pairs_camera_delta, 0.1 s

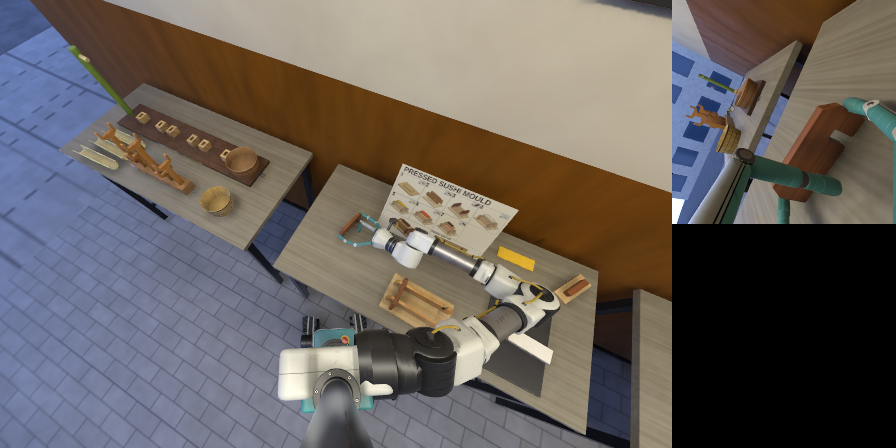R 59 -19 1056, -71 -45 55, 22 60 77, 131, tips 0 53 155, 71 40 200, -70 40 200. Base. Camera 1017, -1 -43 -90

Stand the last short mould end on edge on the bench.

position x=+0 y=+0 z=+0 grip=+3 index index_x=+2 index_y=+1 index_z=+2 middle middle_x=-2 middle_y=+1 middle_z=+2 | base forward=+0 left=+0 turn_left=+0.0
